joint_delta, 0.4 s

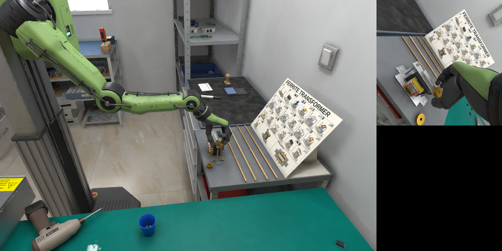R joints 34 2 58 -52 -24, 679 -193 942, 9 -27 -96, 95 31 0, 35, tips 15 22 125, 23 71 125, 6 72 125, -10 40 66. Torso joints 877. Base. Camera 511 -952 1519, 5 84 -54, 100 -6 -1

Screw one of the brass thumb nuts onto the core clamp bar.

R497500503502494498t500503500i500498500m500498500r500500500 B500500500
